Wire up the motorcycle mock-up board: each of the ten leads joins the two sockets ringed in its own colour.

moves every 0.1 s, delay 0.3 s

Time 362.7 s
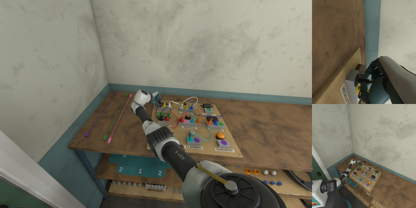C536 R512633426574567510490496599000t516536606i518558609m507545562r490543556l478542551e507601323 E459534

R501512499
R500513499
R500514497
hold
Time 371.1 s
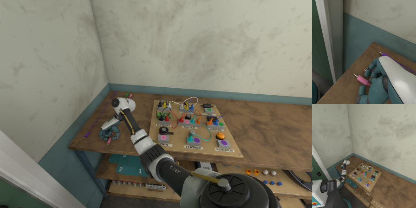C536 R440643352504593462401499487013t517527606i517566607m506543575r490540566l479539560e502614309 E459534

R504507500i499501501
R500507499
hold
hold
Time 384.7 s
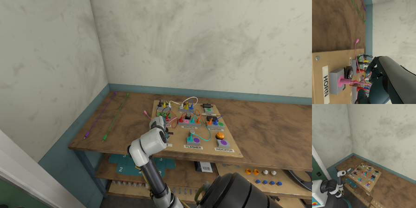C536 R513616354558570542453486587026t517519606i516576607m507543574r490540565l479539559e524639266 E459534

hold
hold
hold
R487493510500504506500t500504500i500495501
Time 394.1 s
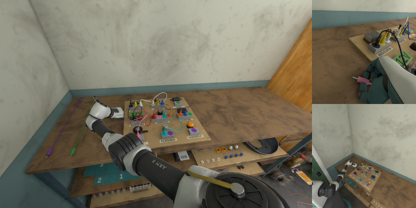C536 R435645401475593528575500566000t518534605i521556606m506543571r490540563l479539557e477595306 E459534

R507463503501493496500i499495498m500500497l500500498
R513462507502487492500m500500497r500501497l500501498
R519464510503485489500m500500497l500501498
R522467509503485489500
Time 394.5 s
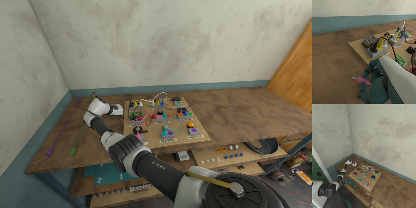C536 R435635401475593528574499568001t518534606i519557608m506543567r490540559l479540554e477596306 E459534

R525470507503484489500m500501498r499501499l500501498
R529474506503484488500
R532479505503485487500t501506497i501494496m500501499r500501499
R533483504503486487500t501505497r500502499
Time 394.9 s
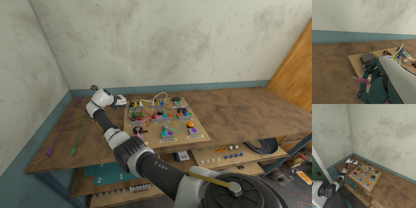C536 R444621405483595527556487582001t518534606i519557608m506543564r490541557l478541552e482601307 E459534

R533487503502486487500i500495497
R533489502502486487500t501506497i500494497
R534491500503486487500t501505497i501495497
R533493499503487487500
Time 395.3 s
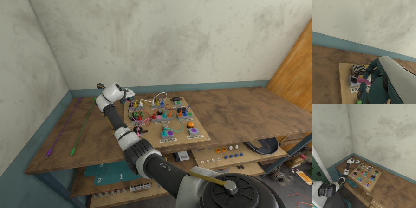C536 R458613408495596528533475591002t518534606i519557608m506545563r490543556l478542551e491607309 E459534

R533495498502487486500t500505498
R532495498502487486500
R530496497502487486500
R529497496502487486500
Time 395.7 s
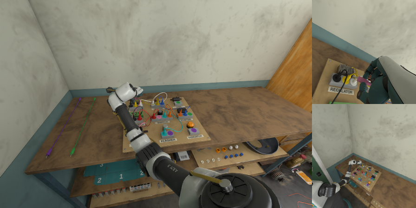C536 R472611409507595532508468594002t519534606i519557608m506545563r490543556l478542551e502614310 E459534

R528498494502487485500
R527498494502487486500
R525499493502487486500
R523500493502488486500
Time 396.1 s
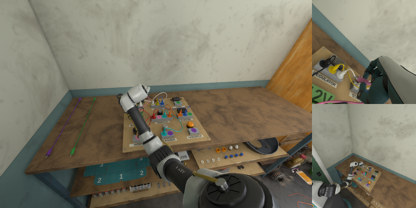C536 R486610408520591537483466592002t518534606i519557608m506545563r490543556l478542551e514619310 E459534

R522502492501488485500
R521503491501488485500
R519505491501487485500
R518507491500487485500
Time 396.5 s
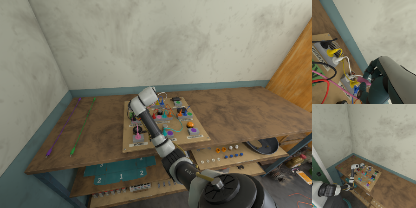C536 R497610406531584544459470586002t518534606i519557608m506545563r490543556l478542551e528622308 E459534

R517508490499488486500t500506497i501493497
R515508490499488486500
R514508490499488485500
R513510490499488486500
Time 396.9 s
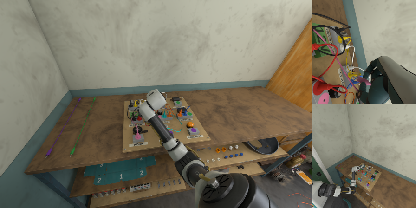C536 R505613403540576552438481576002t518534606i519557608m506545563r490543556l478542551e542623306 E459534

R508516493500493492500
R504522497500497497500t500507497i501492496
R500521499t500506497i500493496
R499514499
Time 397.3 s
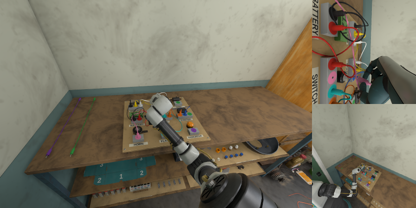C536 R511618399545567558424496564001t518534606i519557608m506545563r490543556l478542551e553622303 E459534

R499506498i501493497
R500501498
hold
hold
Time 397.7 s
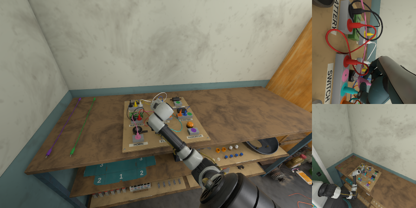C536 R511626399545567559423497563001t518534606i518556608m506545563r490543556l478542551e553624300 E459534

R501503500
R501507500501500500500
R501507499
R500504498
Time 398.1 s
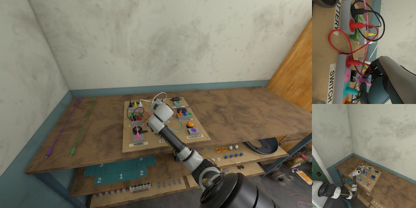C536 R512626399545567559423497563001t518534606i518557608m506545563r490543556l478542551e554624300 E459534

R499502498
R499501498
R499500497
R500499497
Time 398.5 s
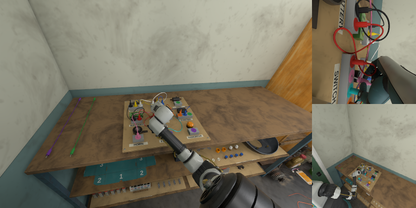C536 R512629399545567559423496563001t518534606i518557608m506545563r490543556l478542551e554625298 E459534

R500499496
R499499496
R498499495
R497498495t501508496i502491495
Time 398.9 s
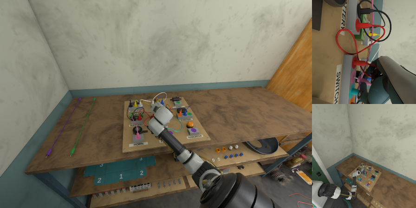C536 R512630399545567559423496563001t518534606i518557608m506545563r490543556l478542551e554625297 E459534

R496499495t501510496i502490494
R496500496t501511495i502489493
R496501495t501512494i502487492
R496501495t502513493i503486491
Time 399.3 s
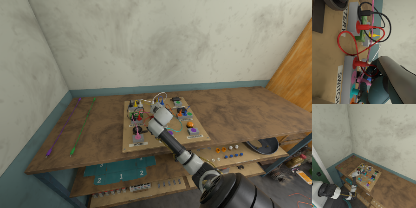C536 R511630397545567559423496564001t518535606i519557608m506545563r490543556l478542551e553626297 E459534

R497501496t502514493
Ri500485490
hold
hold
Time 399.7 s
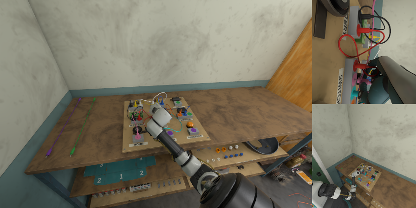C536 R509630396545567559423496563001t516535606i520557609m506545563r490543556l478542551e551628295 E459534

Rt504517491i503482488
R500500499t505525483i505475480m500500501r500500501l500500501
R501503499t506527480i506473477
R501507499
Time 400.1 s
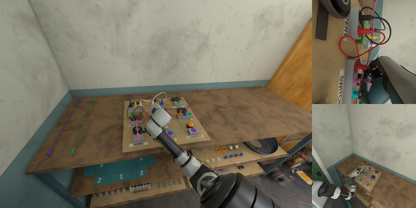C536 R509630396545567559423496563001t516535606i519557609m506545563r490543556l478542551e551628295 E459534

R500510499t506527480m500501500r500500499
R500511499l501500499
R501512499
R502512500
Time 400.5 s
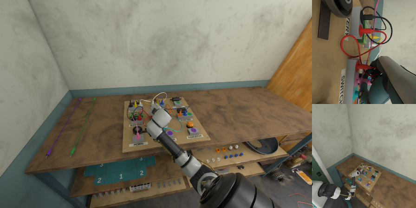C536 R509632396545566560423496563000t516536606i518558609m506545563r490543557l478542551e551628295 E459534

R500511500
R499513500
R499514499
R500515498
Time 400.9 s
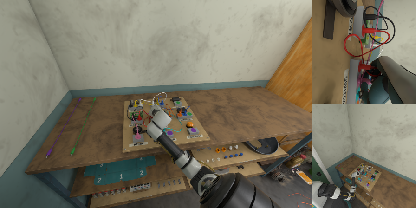C536 R510633397545566560423495563000t515537605i518558609m506545563r490543556l478542551e551628295 E459534

hold
R500514500
hold
hold
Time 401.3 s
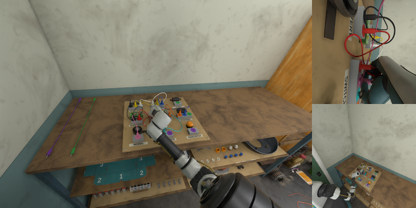C536 R509634397544566561423494563000t514537605i518558609m506545563r490543556l478542551e551628295 E459534

R500507500498501499500
R499500500
R499496500
R499494499
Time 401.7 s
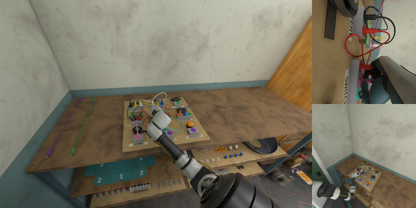C536 R509634397544566561423494563000t514537605i518558609m506545563r490543556l478542551e551628295 E459534

R499497499
R499500499t505524484i506474480m500500499
R499501499t505522485i506475482
Rt504520487i505477484
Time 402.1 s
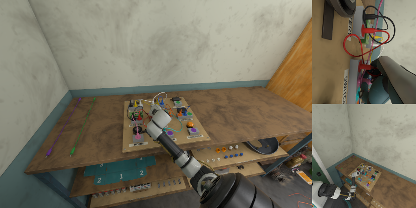C536 R510633396545567559423496564000t516537606i518558609m506545563r490543556l478542551e551628294 E459534

Rt505523485i506475481
Rt506525482i507473478
Rt506526481l499500500
Rt504518489i504482486m500499503r500499502l500499501
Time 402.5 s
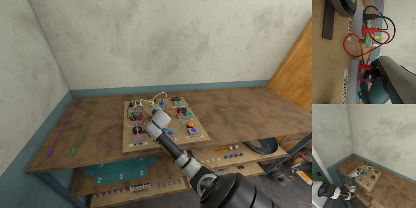C536 R509633396545566559423496564000t516536606i518558609m506545562r490543556l478542551e551628295 E459534

R499500499t502500498i501501495m500499506r500499504l501499503
R499499498t500487500i498516498m500498508r500497507l501498507
R498497497t500482502i498518499m500500507r500498508l500499505
R496492495t500482502i497515501m500500508r500499505
R494485492t501487500i499505500m500501507r500500502l500500502
R493476489t501491499r500500501
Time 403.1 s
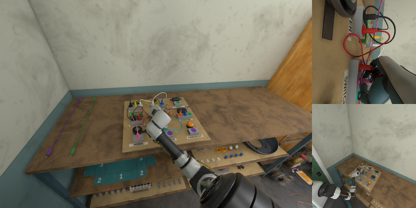C536 R509633396545567559423496564016t516526606i517571607m506543571r490540563l478540557e551628294 E459534

R492468487
R492462488t500499499l501500501
R493459490t499503499m500499498
R495459493t499504499m500499497
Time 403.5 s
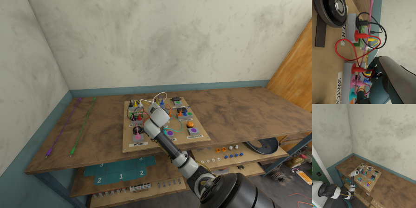C536 R507624392545567559423496564031t517514607i516576607m506544577r490540566l478540558e547629295 E459534

R496462495
R498476497l500499501
hold
hold
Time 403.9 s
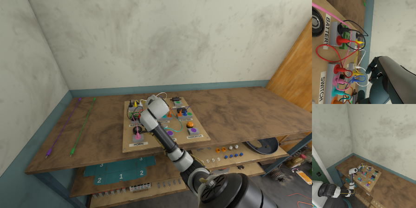C536 R504608389545567559423496564027t516518606i516576607m506543575r490540566l479540559e541626302 E459534

hold
R502512501t501511500i501489500
R503526504t501507499i501493499m500500499r500500499l500501499
R504532505t501502500i501497500r500501500l500501500
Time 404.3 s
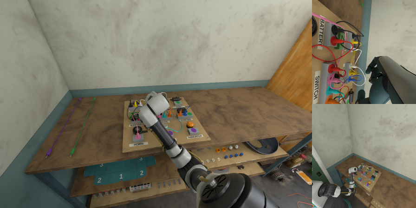C536 R504607389545567559423496564026t516519606i516575607m506543575r490540566l479539560e540625303 E459534

R504531505t501503499i501496499
R506528507t501510496i503486494m500500498r500500498l500500498
R508523509t500502500i500497501m500500501r500500501l500499500
R509517510t500499501i499500502m500500501r500500501
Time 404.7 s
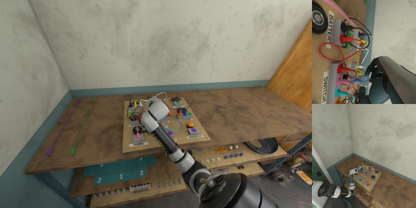C536 R506619392546567559423496564016t517525606i518568607m506543574r490541566l479540560e545628298 E459534

R507511508t501509498i501493499m500500499r500500499l501500499
R504505505t500500501i499503501m500500501r499500500l501500500
Rm500500501r500500501l500500501
Ri498507502r500500501
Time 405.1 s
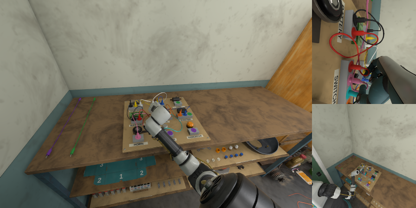C536 R509627396546567559423496564006t518531605i519560606m506543574r490540566l479539559e551627297 E459534

hold
hold
hold
Rt500505500i500495500
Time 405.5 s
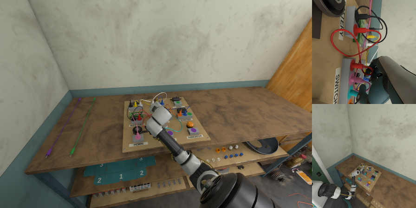C536 R510628397546567559423496564010t517529606i517565607m506543574r490540566l478539560e551627297 E459534

hold
Ri500495500
Ri500495500
Rt500501500i501495500
Rt500501500i501495500
Rt500502500i501495500
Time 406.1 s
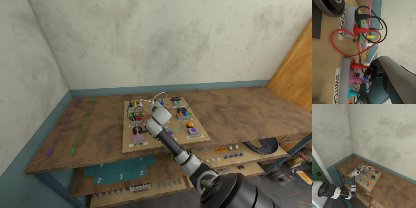C536 R510628397546567559423496564003t517534606i518560608m506543574r490540566l478539560e551627297 E459534

Rt500503500i499500500
Rt500503500i499501499
Rt500499500i500498499
Rt501503498i501494497m500500498r500500499l501500499
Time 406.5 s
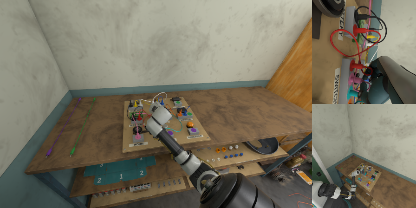C536 R510628397546567559423496564000t517536607i519555609m506543574r490540566l478539560e551627297 E459534

Ri501493497m500500497r500500497l501500498
Rt501504497i501493497m500500497l501500497
Rt501505497m500500497r500500497
Rt501506497i502493497m500500497r500500497l500501498
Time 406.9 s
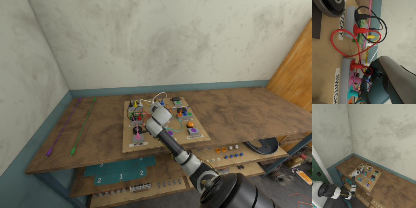C536 R510628397546567559423496564000t517537606i519554608m506543572r490540564l479539558e551627297 E459534

Rt501507497i502492496r500501498l500501498
R501501499t501508496m500501498r500501498
R501505499t500509495i500490494
R502509499
R502512499t500510494i499489493
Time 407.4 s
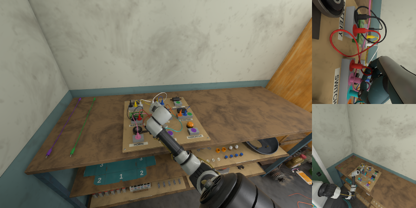C536 R510627397545567559423496564000t518537606i521554608m506543569r490541561l479540555e551627297 E459534

R504515500498500499500t501512494i498490495
R507515501t503512494i499490496
R507516502t504513494i501489496
R503517503
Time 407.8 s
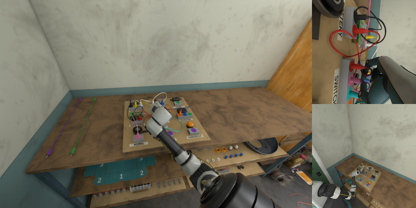C536 R509628397545566560423494564000t515536606i521553606m506544568r490541560l479540555e552627297 E459534

R502518502t504509496i501492498m500500501
R504518500t504506498i500495500r500500501
R506516501
R505516503
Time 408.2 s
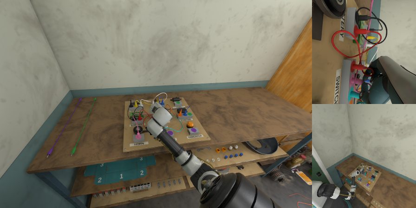C536 R509629398545566560423494563000t513536605i520552605m506544568r490541560l479540555e551627298 E459534

Rm500499502l500500501
hold
Rt507506499i500499503m500500501
hold
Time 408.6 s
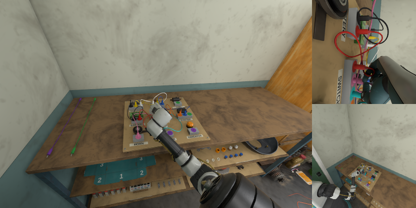C536 R509630398544566560423494563000t512537604i520548602m506544568r490541561l479540555e552627298 E459534

Rt507507498i500498502
R504511503t506505499i499500503r500500501
R502503501t505496502i498511505m500500502r500500502l500500502
R501499500t503485503i496523506m500499503
R500498500t504483503i496526505m500499503r500500502
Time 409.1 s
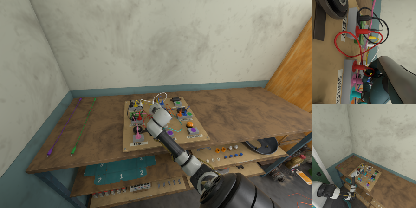C536 R509630398544567560423494563000t511538604i520548602m507544570r490541562l479540556e552627298 E459534

R499494498t502486501i497521502m500500502r500500502l500500502
R495487492t502491500i499508500m500501502
R492480488t501494500i500501500r500499502
R491472487t500495500l501499501
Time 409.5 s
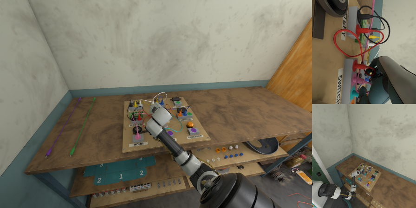C536 R509629396545567559423496564021t516522606i516574608m507543573r490541564l478540558e551627296 E459534

R491464488
R493460490t500501500
R495458492t500502500
R496459494
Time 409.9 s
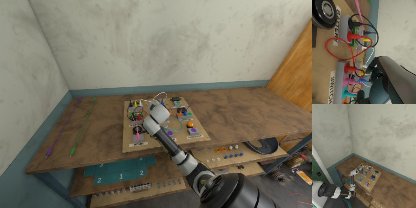C536 R506618392545567559423496564029t517516607i516575608m507544575r491540566l479539560e546627298 E459534

R497469495
R498484497
hold
hold
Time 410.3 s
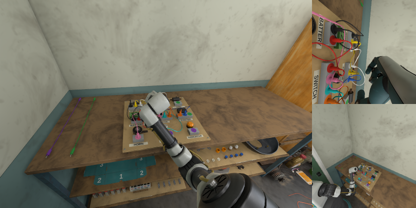C536 R504603390545567559423496564027t516518607i516575608m507544575r491540566l479539560e539624305 E459534

hold
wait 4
R483503501495498505500t500505500i500495500
R467508504489496510500
R457509504486495511500i500495500
